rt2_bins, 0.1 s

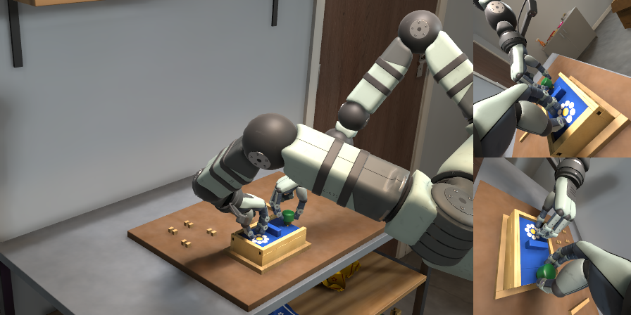R 480 -52 90, 0 1 -100, 84 55 0, 22, tips 13 21 105, 20 55 105, 5 56 106, -8 36 47. L 508 44 77, -4 -20 -98, 19 96 -21, 13, tips 13 -27 104, 20 -53 105, 6 -52 105, -8 -34 55. Base. Camera -125 1116 771, 50 -78 -38, -83 -56 4

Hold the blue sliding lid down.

0 128 128 128 128 128 90 234 128 128 128 128 128 128 128 128 128 128 128 128 128 128 128 128 128 128 207 128 128 128 128 128 128 128 128 128 128 128 128 128 128 128
